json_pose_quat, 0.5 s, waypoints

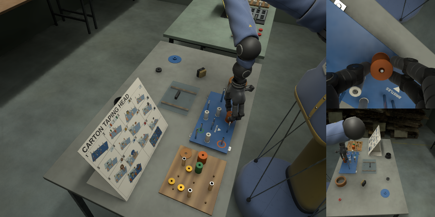R 483 -30 68, -4 2 -100, -28 96 3, 30, tips 0 -28 176, 15 25 178, -15 25 178. Base. Camera 760 756 903, 5 -69 -73, -100 -8 0
{"arm": {"position": [0.483, -0.030, 0.068], "rotation": [0.020, 0.142, -0.990, -0.014], "gripper": 0.030, "thumb": [0.000, -0.028, 0.176], "index": [0.015, 0.025, 0.178], "middle": [-0.015, 0.025, 0.178]}, "base": [0.000, 0.000, 0.000]}

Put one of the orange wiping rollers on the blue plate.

{"arm": {"position": [0.501, 0.000, 0.123], "rotation": [0.020, 0.179, -0.984, -0.015], "gripper": 0.041, "thumb": [0.000, -0.032, 0.176], "index": [0.015, 0.031, 0.178], "middle": [-0.015, 0.031, 0.178]}, "base": [0.000, 0.000, 0.001]}
